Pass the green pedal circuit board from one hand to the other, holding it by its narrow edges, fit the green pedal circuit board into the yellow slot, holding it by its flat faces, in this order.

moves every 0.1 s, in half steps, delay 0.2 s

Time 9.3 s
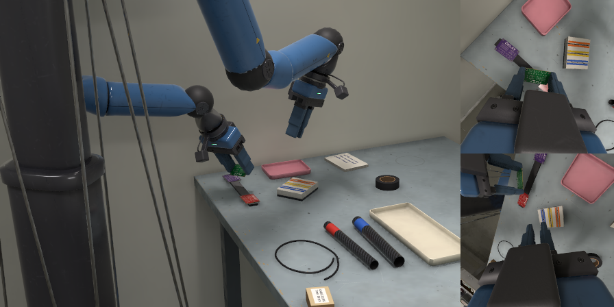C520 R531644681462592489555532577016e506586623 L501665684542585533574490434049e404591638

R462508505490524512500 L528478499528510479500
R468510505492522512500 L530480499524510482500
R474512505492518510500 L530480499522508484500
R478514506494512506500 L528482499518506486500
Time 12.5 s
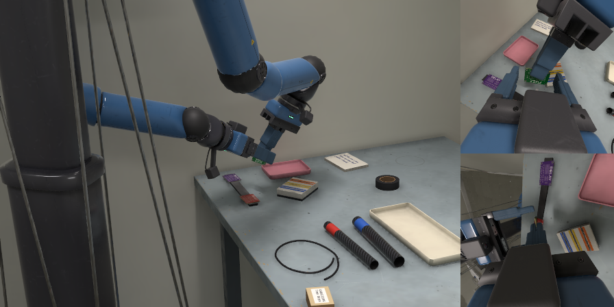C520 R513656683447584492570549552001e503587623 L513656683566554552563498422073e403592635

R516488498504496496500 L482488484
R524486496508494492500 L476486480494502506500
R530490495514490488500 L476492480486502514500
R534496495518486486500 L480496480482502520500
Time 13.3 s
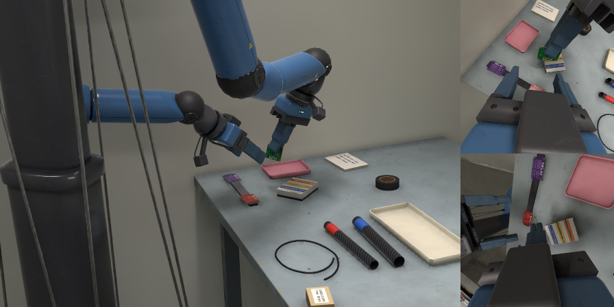C520 R522654682457590499568533566001e502589618 L506654677558570542561496421073e397593633

R534524493520482482500 L484512476478504524500
R530530493520486484500 L485512474478504522500
R526536495518488486500 L485514474480504520500
R518538494512490490500 L486516476484504518500
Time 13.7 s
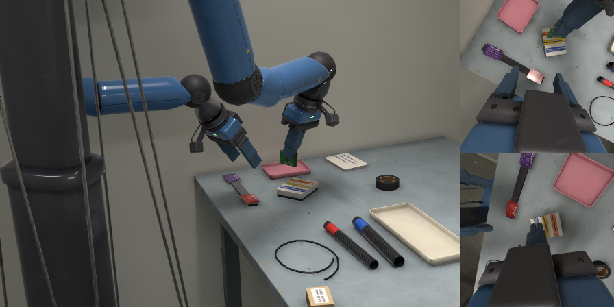C520 R530658680469595509561513578001e500591613 L503656672545586526559493420073e401593635

R510536496508494494500 L488516478488502514500
R504526500504498496500 L492510484494500508500
L494504492498500504500
R500500500 L498500498
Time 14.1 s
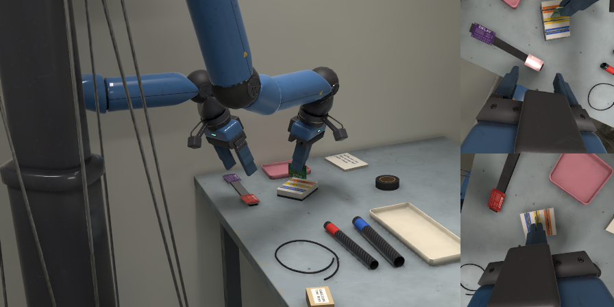C520 R534666679475595516555500583001e499591610 L500659666534593513558490419073e404592636

hold
hold
hold
R500502500
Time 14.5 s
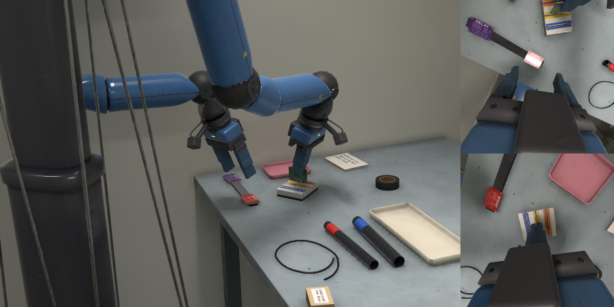C520 R535668679476596517555499583001e499591610 L499660665532594512558491419073e405592636

R500504500
R500506500
R500508500
R500508500
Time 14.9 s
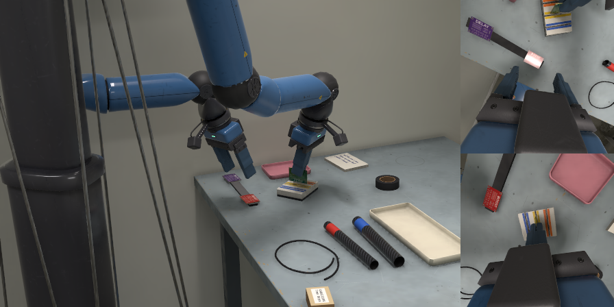C520 R535668679476596517555500583001e499591610 L499660665532594512558491419073e405592636

R500508500
R500508500
R498508500
R498508498
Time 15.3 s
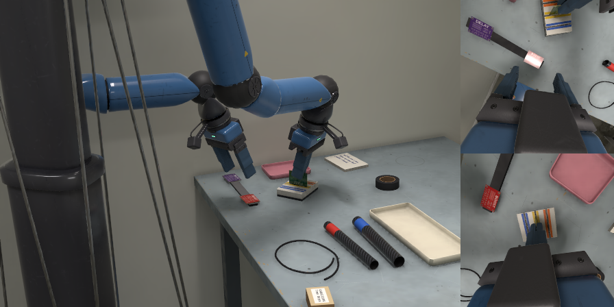C520 R535670679476596517555499583001e499591611 L499660665532594512558491419073e405592636

R498512498
R500496502
hold
hold
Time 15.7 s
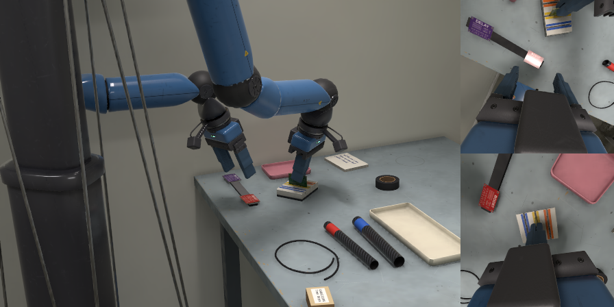C520 R534672679476596517555500583001e500591611 L499660665532594512558491419073e405592636

hold
hold
hold
hold
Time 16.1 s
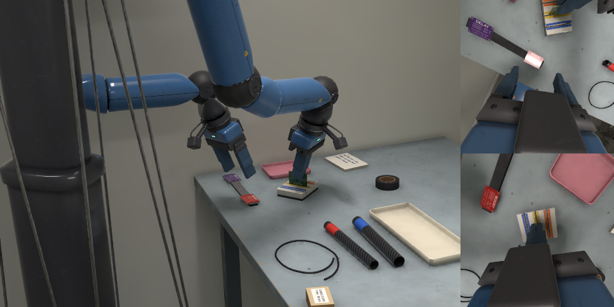C520 R535670679476596517555499583001e499591611 L499660665532594512558491419073e405592636

R500502498
R500504498
R498506498
R498508500
R500508500
R500506500
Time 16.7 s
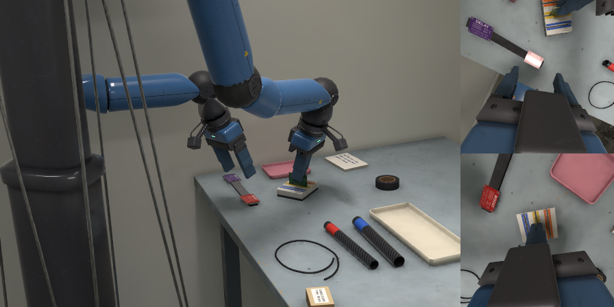C520 R534671679476596517555499583001e499591611 L499660665532594512558491419073e405592636

R500506500
R500504500498500500500
hold
hold
